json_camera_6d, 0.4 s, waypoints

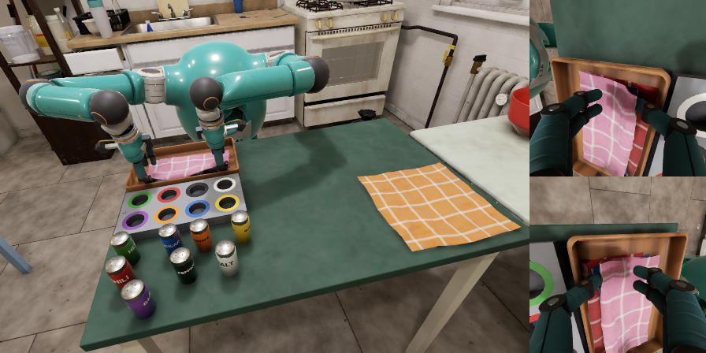R -325 -18 766, -1 53 84, -22 -83 52, 43, tips 0 -31 146, 12 29 147, -12 29 147. L -131 -53 789, -2 54 84, 23 82 -52, 43, tips 0 31 146, 12 -30 147, -12 -29 147. Base. Camera 480, -6 -79 -61
{"right": {"position": [-0.325, -0.018, 0.766], "rotation": [-0.976, 0.178, -0.129, -0.219, -0.826, 0.519], "gripper": 0.043, "thumb": [0.000, -0.031, 0.146], "index": [0.012, 0.029, 0.147], "middle": [-0.012, 0.029, 0.147]}, "left": {"position": [-0.131, -0.053, 0.789], "rotation": [0.974, -0.181, 0.135, 0.226, 0.824, -0.519], "gripper": 0.043, "thumb": [0.000, 0.031, 0.146], "index": [0.012, -0.030, 0.147], "middle": [-0.012, -0.029, 0.147]}, "base": [0.000, 0.000, 0.000]}

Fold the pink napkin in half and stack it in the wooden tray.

{"right": {"position": [-0.321, -0.024, 0.721], "rotation": [-0.976, 0.177, -0.130, -0.220, -0.760, 0.612], "gripper": 0.044, "thumb": [0.000, -0.031, 0.146], "index": [0.012, 0.030, 0.147], "middle": [-0.012, 0.030, 0.147]}, "left": {"position": [-0.126, -0.059, 0.744], "rotation": [0.975, -0.178, 0.135, 0.224, 0.755, -0.617], "gripper": 0.044, "thumb": [0.000, 0.031, 0.146], "index": [0.012, -0.030, 0.147], "middle": [-0.012, -0.030, 0.147]}, "base": [0.000, 0.000, 0.000]}
